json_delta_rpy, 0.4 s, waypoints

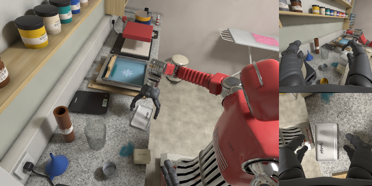R 521 -109 64, 9 40 -91, 98 -21 0, 108, tips 18 -62 146, 18 62 147, -18 62 147, -18 -62 147. L 528 309 322, 61 -79 -7, -79 -62 0, 126, tips 18 74 147, 18 -74 147, -18 -74 147, -18 74 147. Camera 577 432 746, -2 -70 -72, -99 -11 13

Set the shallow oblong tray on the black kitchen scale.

{"right": {"position": {"x": 2.4, "y": 7.9, "z": -38.6}, "thumb": {"thumb_x": 0.0, "thumb_y": -0.2, "thumb_z": 0.0}, "index": {"index_x": 0.0, "index_y": 0.3, "index_z": -0.1}, "middle": {"middle_x": 0.0, "middle_y": 0.4, "middle_z": -0.1}, "ring": {"ring_x": 0.0, "ring_y": -0.4, "ring_z": -0.1}}, "left": {"position": {"x": -0.2, "y": 0.0, "z": 0.1}}}
